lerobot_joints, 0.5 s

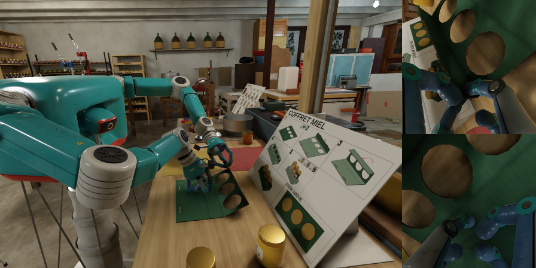R joints 68 32 -74 101 -137 77 74, 501 -63 814, 47 9 -88, -86 -18 -48, 5, tips 0 0 123, 19 0 91, 0 19 91, -20 0 91. L joints 83 43 -103 90 14 -6 132, 570 40 852, 46 -70 -55, -85 -16 -51, 0, tips 0 2 118, 19 0 91, 0 -10 119, -19 0 91. Torso joints 406. Base. Camera 540 -684 1219, -9 95 -31, 100 8 -3
{"right_j1.pos": 67.6, "right_j2.pos": 31.7, "right_j3.pos": -74.3, "right_j4.pos": 100.8, "right_j5.pos": -136.8, "right_j6.pos": 77.1, "right_j7.pos": 73.7, "right_grip.pos": 4, "right_thumb_x.pos": 0.0, "right_thumb_y.pos": 0.3, "right_thumb_z.pos": 122.8, "right_index_x.pos": 19.0, "right_index_y.pos": 0.0, "right_index_z.pos": 91.0, "right_middle_x.pos": 0.0, "right_middle_y.pos": 19.2, "right_middle_z.pos": 91.2, "right_ring_x.pos": -19.5, "right_ring_y.pos": 0.0, "right_ring_z.pos": 91.1, "left_j1.pos": 83.2, "left_j2.pos": 43.0, "left_j3.pos": -102.7, "left_j4.pos": 90.1, "left_j5.pos": 13.7, "left_j6.pos": -6.2, "left_j7.pos": 132.4, "left_grip.pos": 0, "left_thumb_x.pos": 0.0, "left_thumb_y.pos": 1.7, "left_thumb_z.pos": 118.1, "left_index_x.pos": 19.5, "left_index_y.pos": 0.0, "left_index_z.pos": 90.6, "left_middle_x.pos": 0.0, "left_middle_y.pos": -9.5, "left_middle_z.pos": 119.3, "left_ring_x.pos": -19.4, "left_ring_y.pos": 0.0, "left_ring_z.pos": 90.7, "t1.pos": 405.7, "forward.pos": 0.0, "left.pos": 0.0, "turn_left.pos": 0.0}

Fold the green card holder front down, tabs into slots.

{"right_j1.pos": 66.8, "right_j2.pos": 31.0, "right_j3.pos": -75.1, "right_j4.pos": 99.1, "right_j5.pos": -136.6, "right_j6.pos": 76.2, "right_j7.pos": 73.1, "right_grip.pos": 7, "right_thumb_x.pos": 0.0, "right_thumb_y.pos": -3.3, "right_thumb_z.pos": 125.0, "right_index_x.pos": 18.8, "right_index_y.pos": 0.0, "right_index_z.pos": 91.6, "right_middle_x.pos": 0.0, "right_middle_y.pos": 19.3, "right_middle_z.pos": 92.0, "right_ring_x.pos": -19.7, "right_ring_y.pos": 0.0, "right_ring_z.pos": 91.5, "left_j1.pos": 64.7, "left_j2.pos": 46.3, "left_j3.pos": -83.0, "left_j4.pos": 98.2, "left_j5.pos": -8.0, "left_j6.pos": -13.7, "left_j7.pos": 119.7, "left_grip.pos": 0, "left_thumb_x.pos": 0.0, "left_thumb_y.pos": -7.4, "left_thumb_z.pos": 110.9, "left_index_x.pos": 19.6, "left_index_y.pos": 0.0, "left_index_z.pos": 90.5, "left_middle_x.pos": 0.0, "left_middle_y.pos": 3.5, "left_middle_z.pos": 111.3, "left_ring_x.pos": -19.8, "left_ring_y.pos": 0.0, "left_ring_z.pos": 90.6, "t1.pos": 405.1, "forward.pos": 0.0, "left.pos": 0.0, "turn_left.pos": 0.0}
